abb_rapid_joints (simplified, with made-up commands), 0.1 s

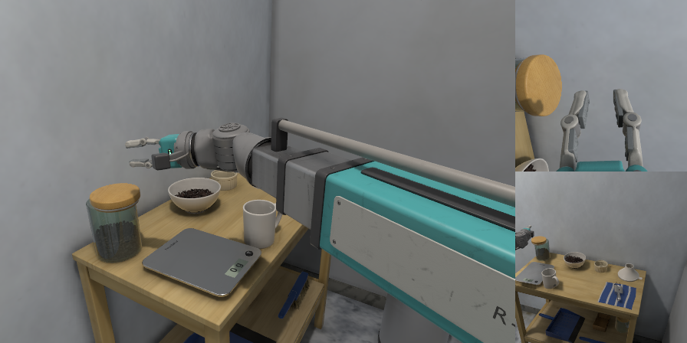R joints -19 55 55 80 -46 10, 691 367 260, 43 90 -13, 10 9 99, 24. Torso joints 525. Camera 62 306 458, 89 -26 -37, -28 -96 1
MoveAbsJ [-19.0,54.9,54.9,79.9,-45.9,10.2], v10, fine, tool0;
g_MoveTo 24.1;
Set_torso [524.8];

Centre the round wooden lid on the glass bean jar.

MoveAbsJ [-21.0,52.2,52.2,66.6,-42.3,22.9], v600, fine, tool0;
g_MoveTo 13.6;
